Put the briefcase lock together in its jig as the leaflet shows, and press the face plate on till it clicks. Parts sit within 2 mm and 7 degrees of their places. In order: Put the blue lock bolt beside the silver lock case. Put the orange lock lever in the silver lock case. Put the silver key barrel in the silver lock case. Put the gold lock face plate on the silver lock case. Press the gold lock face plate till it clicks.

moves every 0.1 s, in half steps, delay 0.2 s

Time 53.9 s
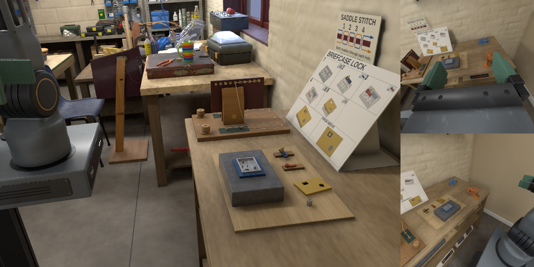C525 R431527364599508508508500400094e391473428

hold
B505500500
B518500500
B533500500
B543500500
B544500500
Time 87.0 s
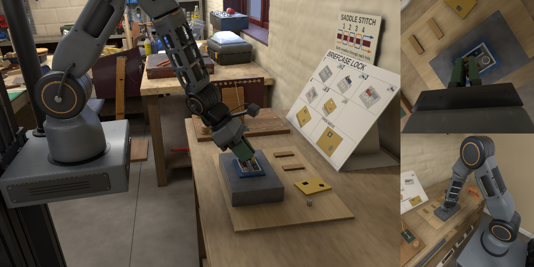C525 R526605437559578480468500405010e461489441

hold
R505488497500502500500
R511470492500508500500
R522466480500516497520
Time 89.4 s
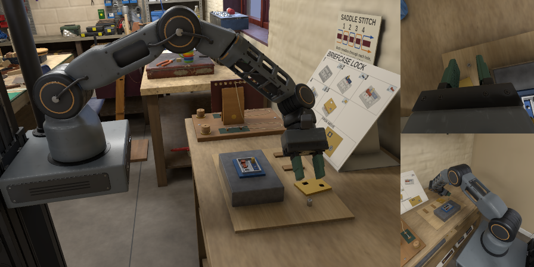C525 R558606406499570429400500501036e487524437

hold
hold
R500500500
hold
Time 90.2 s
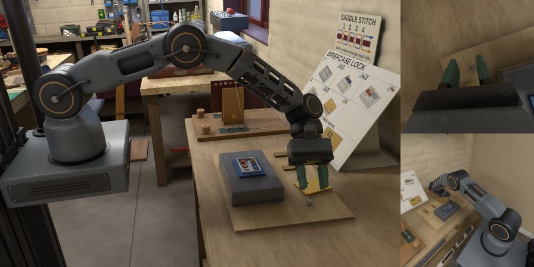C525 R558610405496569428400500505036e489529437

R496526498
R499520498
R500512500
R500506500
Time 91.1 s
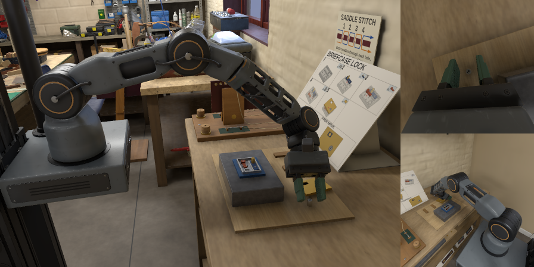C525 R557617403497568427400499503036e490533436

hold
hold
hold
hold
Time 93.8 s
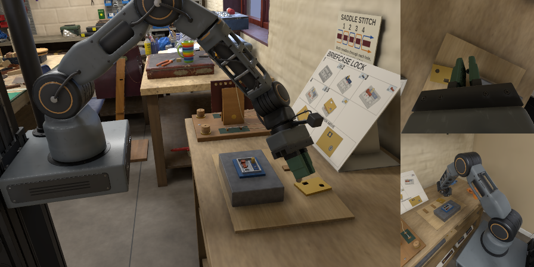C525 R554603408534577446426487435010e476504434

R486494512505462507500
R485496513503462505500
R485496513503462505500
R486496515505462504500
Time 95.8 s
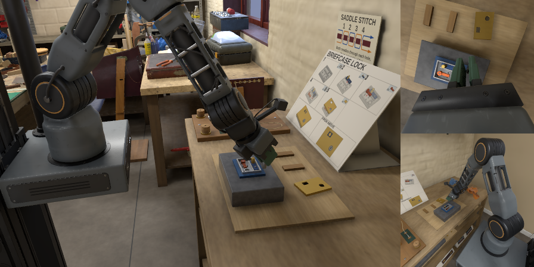C525 R535599424550580533558497419010e461491420

R472500519510466493500
R471502518511468492500
R471502518513470494500
R477506516509476496500
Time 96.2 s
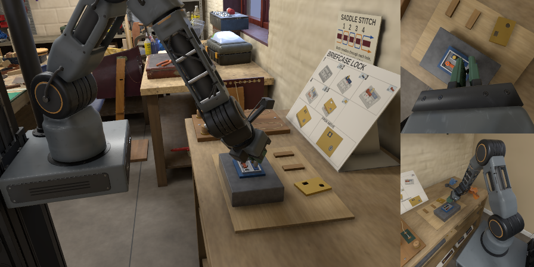C525 R530599428544575550576499435010e462492418

R482508513506484498500
R489504508503492500500
hold
R500500500
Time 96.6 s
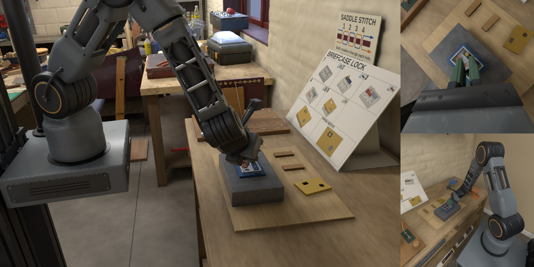C525 R525601431537569562586500449010e464494415

hold
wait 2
R502506499500496500500
R505512497500494500500
R505514497
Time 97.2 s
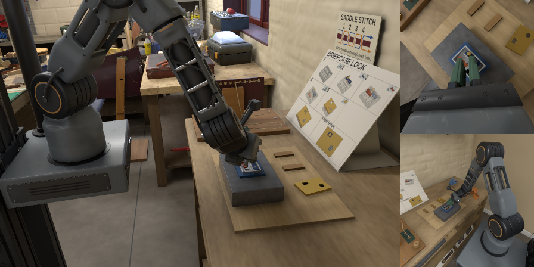C525 R524601431536569563587500450010e464494415

R503510498
hold
hold
hold
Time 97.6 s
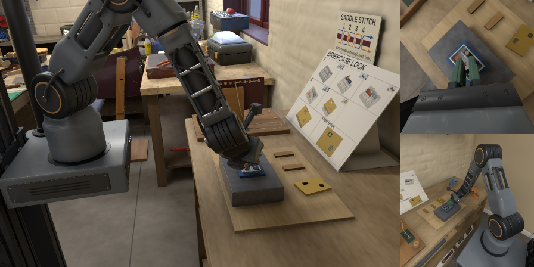C525 R525603431534569564588500453010e466496414

R498504501
R498508501
R500510500
R502508499
hold
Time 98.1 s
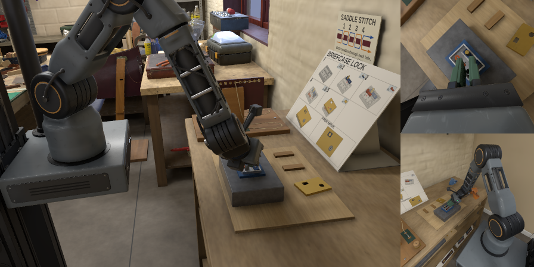C525 R525604431534569564588500453010e466497414

R500502500
hold
hold
R500500500500500500508
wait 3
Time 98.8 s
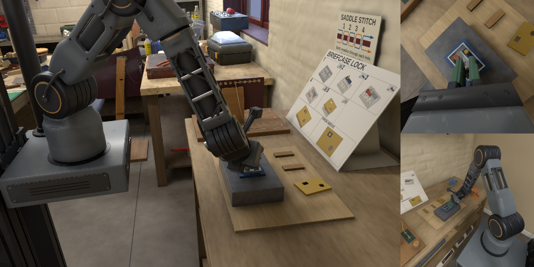C525 R525605431534569564588500453010e467498414

hold
hold
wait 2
R514478500500504500500
R530460498500510500540
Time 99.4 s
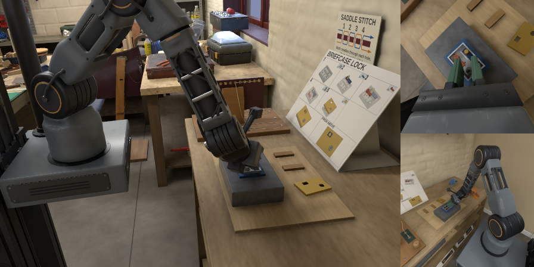C525 R525606431534569564588500453018e467498414

R554468494500522500540
R574486490500532500540
R580498488500536500540
R574502490500538500540
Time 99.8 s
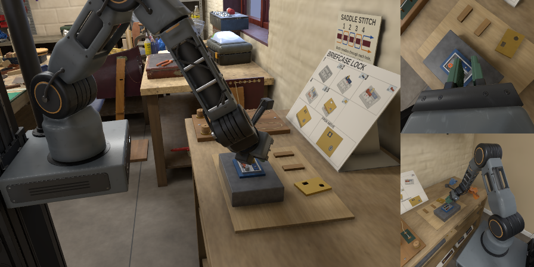C525 R534600430541569559582500443024e466496416

R569506491500538500536
R566508490500538500500
R566514490500538500500
R566518490500536500500
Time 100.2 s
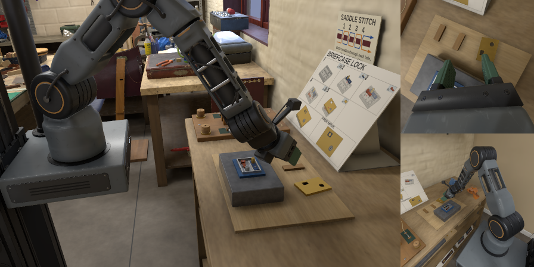C525 R550600428555569546563501422060e469499418

R564530490499534498500
R556538490499532498500
R538542491500524500500
R521540495500516500500
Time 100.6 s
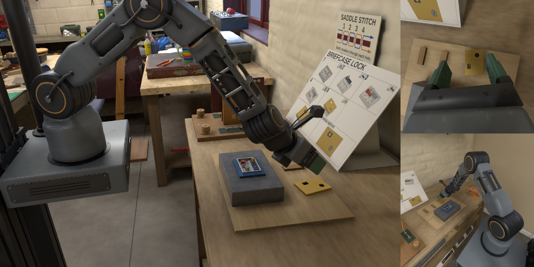C525 R565606426566569528538500408073e477507421

R508526497
R502510499
hold
hold
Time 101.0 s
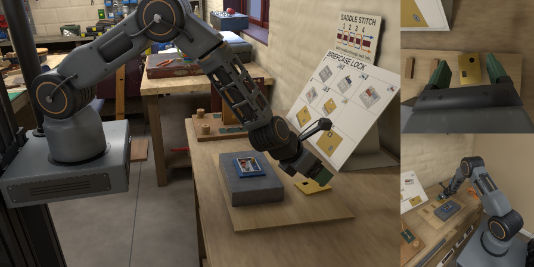C525 R567612425568569523532501405073e480511422

R504512502
R508526504498500501500
R508532504
R505528504
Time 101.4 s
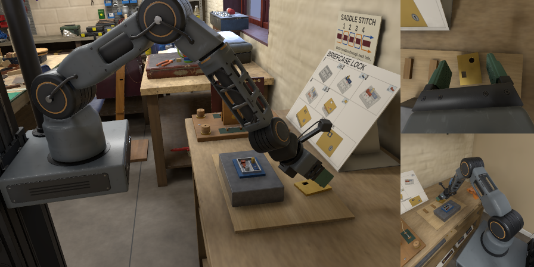C525 R568614425568570523532500405073e481512422

R501522502
R500516500
hold
R500502500
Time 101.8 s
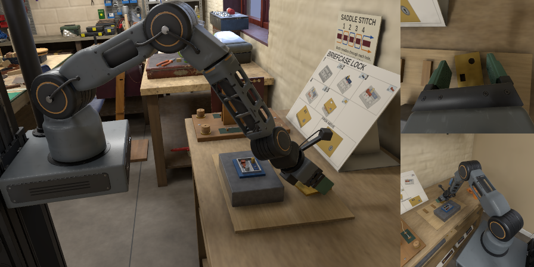C525 R569620426568570523532500405073e483518422

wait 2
R500500500500500500460
R500500500500500500460
R500500500500500500460
hold
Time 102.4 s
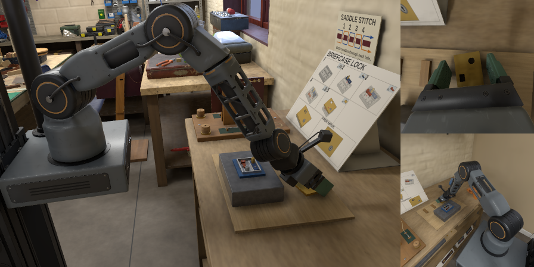C525 R569620426568570523532500405073e484518422

R500500500500500500460
R500500500500500500460
R500500500500500500490
R500500500500500500490
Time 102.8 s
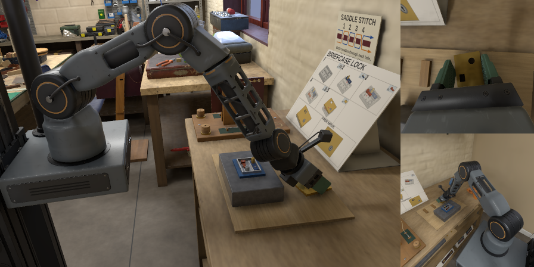C525 R569620426568570523532500405054e484518422

R500500500500500500490
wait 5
R499478498501508502500
R497458500503516505500
R493448500504524509500
R489454498505530514500
R487460499505536514500
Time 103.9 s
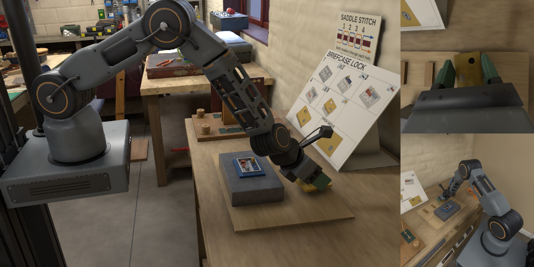C525 R568616426568571520526501404054e482514423

R482466503505538514500
R478472503505536514500
R477476502504536512500
R474482501504536512500
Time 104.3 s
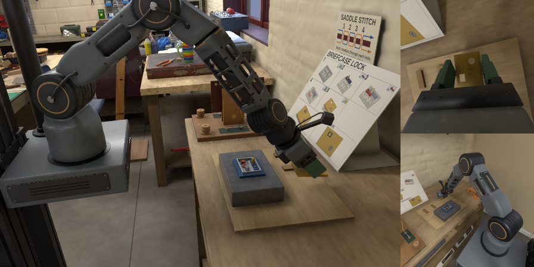C525 R565607426564577505501506400054e477505428

R472484502504538509500
R471488503504538509500
R471490503501538509500
R471494503500538507500
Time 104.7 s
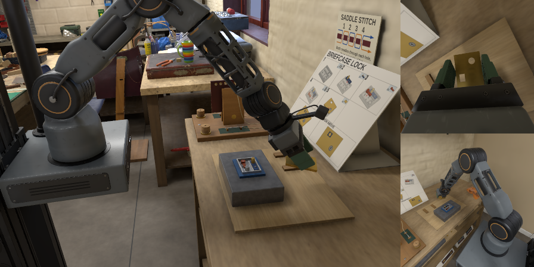C525 R560602426557582491473508404054e473500432

R469496505499538506500
R468496503499538506500
R468496503498538504500
R468500503495538503500
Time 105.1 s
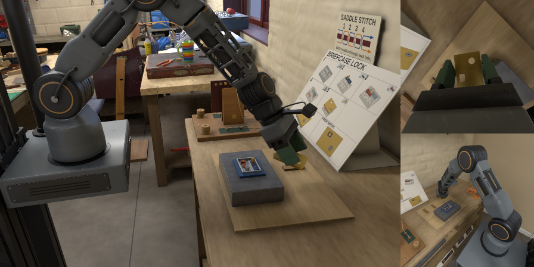C525 R553601427548584476446506416054e470497436

R468500503495540503500
R466500504494540502500
R466500504493538500500
R466502504492536499500
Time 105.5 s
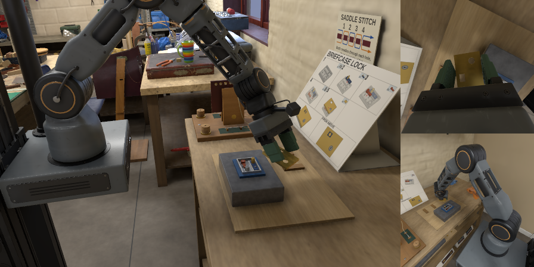C525 R546600427537584461424503435054e469496440

R465500505489536498500
R462500505488538496500
R457500505486536498500
R457502505485532496500
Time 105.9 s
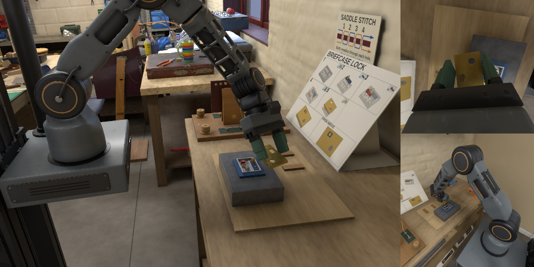C525 R539600428525581446409500459054e469497444

R456502506485530496500
R460506506487522499500
R469510505490514500500
R483506504
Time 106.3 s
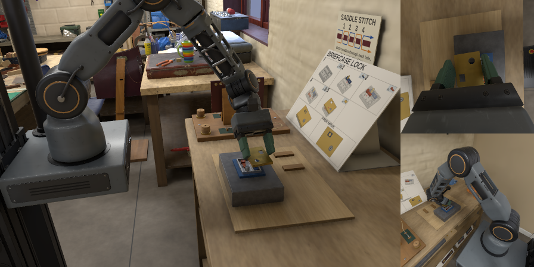C525 R528600430511572432401501485054e470499449

R494502502498502501500
hold
R502500499
hold
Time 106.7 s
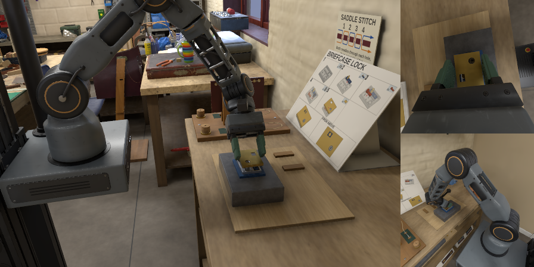C525 R525601430508570429401500489054e470500450

R499506498
R496512498
hold
R499502498
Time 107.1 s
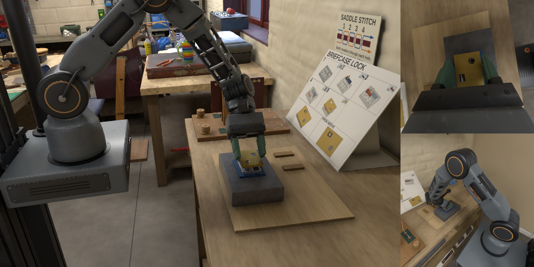C525 R525602430508570429401500489054e471500450

hold
hold
R500504500
R501508502
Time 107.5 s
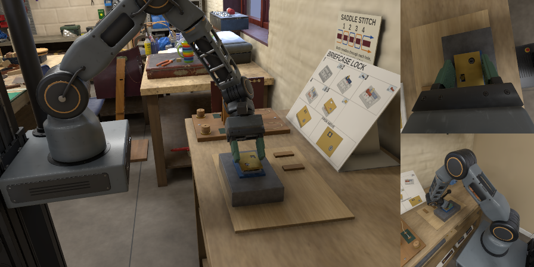C525 R525603430508570429401500489054e471500450

R501510502
R500510500
R500510500
R500510500
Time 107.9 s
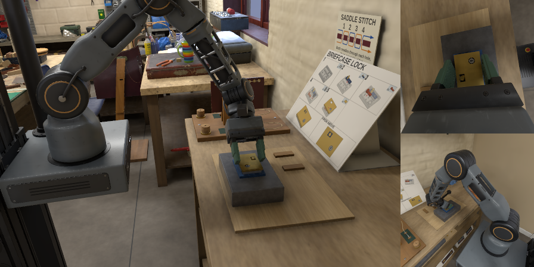C525 R525604430508570429401500489054e472501451

hold
hold
R498510501
R498514501
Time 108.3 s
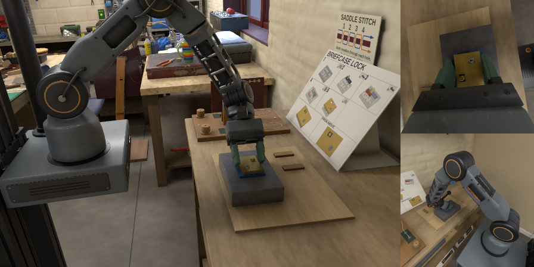C525 R525606430508569428401500489054e473502451

R500518500
R500522500
R500522500
R500524500
